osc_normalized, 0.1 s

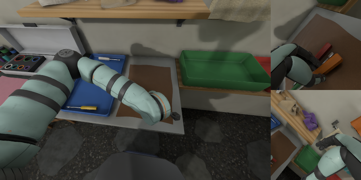R 330 -96 544, 0 0 -100, 100 0 0, 81, tips 13 -10 103, 18 89 104, 3 90 105. L 420 -20 26, 0 0 -100, -100 -4 0, 13, tips 10 -24 104, 18 -49 105, 4 -51 105. Base. Head 9 41. Camera 212 12 455, 54 11 -83, 14 -99 -4

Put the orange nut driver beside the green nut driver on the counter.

[0.000, 0.000, 0.000, 0.000, 0.000, 0.000, -1.00, 0.000, 0.000, 0.000, 0.000, 0.000, 0.000, 0.000, 0.000, 0.000, 0.000, 0.000, 0.000, 0.000, 0.000, 0.000, 0.99, -0.010, 0.073, 0.022, 0.003, -0.050, 0.019, 0.000, -0.025, 0.009, 0.000, 0.000, 0.000, 0.000, 0.000]
